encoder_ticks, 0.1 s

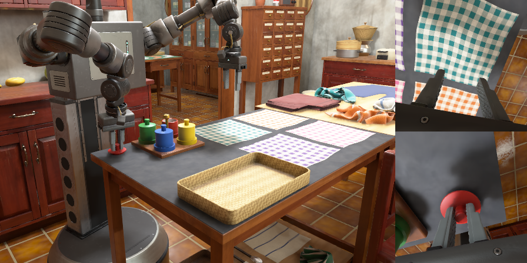R joints 103 21 -120 139 -58 -3 -141, 313 -162 26, -15 5 -99, -31 -95 0, 17. L joints 127 36 -125 112 -68 23 59, 494 290 181, 0 0 -100, -98 21 0, 50. Torso joints 642. Base. Camera 1182 -866 418, -57 76 -30, 80 59 -1
3217,2291,684,3625,1385,2014,445,17,3497,2461,622,3323,1270,2308,2716,50,642,0,0,2048

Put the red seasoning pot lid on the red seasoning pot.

3259,2295,693,3640,1394,2052,460,1,3499,2462,622,3323,1269,2310,2716,50,641,0,0,2048
